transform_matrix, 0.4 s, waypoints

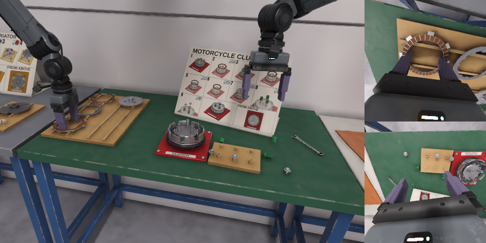R 147 -286 222, -11 -2 -99, -17 99 0, 94. L 165 386 32, -1 0 -100, 100 1 -1, 67. Base. Camera -579 -187 488, 87 17 -46, 20 -98 3
right matrix: -0.979 -0.171 -0.114 0.147 -0.170 0.985 -0.016 -0.286 0.115 0.004 -0.993 0.222; gripper: 0.094
left matrix: -0.011 1.000 -0.006 0.165 1.000 0.011 -0.001 0.386 -0.001 -0.006 -1.000 0.032; gripper: 0.067
base: 0.000 0.000 0.000

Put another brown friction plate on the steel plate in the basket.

left matrix: -0.011 1.000 -0.006 0.165 1.000 0.011 -0.001 0.362 0.000 -0.006 -1.000 0.084; gripper: 0.072
